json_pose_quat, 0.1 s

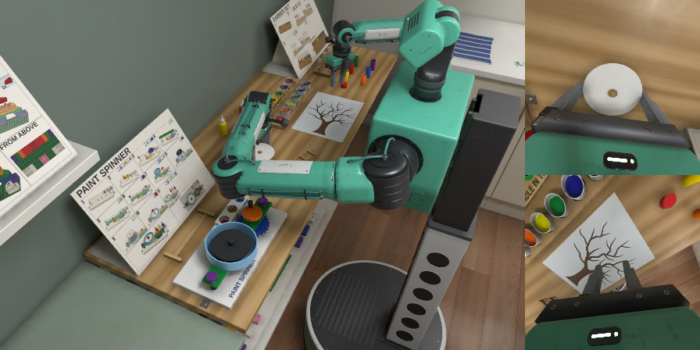R 414 -459 122, 0 0 -100, -46 -89 -1, 38. L 557 -48 23, 0 0 -100, 0 100 0, 107. Base. Camera 0 1052 1050, 33 -66 -68, -90 -44 0
{"right": {"position": [0.414, -0.459, 0.122], "rotation": [0.003, -0.971, 0.238, -0.002], "gripper": 0.038}, "left": {"position": [0.557, -0.048, 0.023], "rotation": [0.001, -0.001, -1.000, 0.002], "gripper": 0.107}, "base": [0.000, 0.000, 0.000]}

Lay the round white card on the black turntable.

{"right": {"position": [0.414, -0.465, 0.122], "rotation": [0.003, -0.982, 0.191, -0.001], "gripper": 0.045}, "left": {"position": [0.556, -0.048, 0.040], "rotation": [0.000, -0.001, -1.000, 0.001], "gripper": 0.105}}
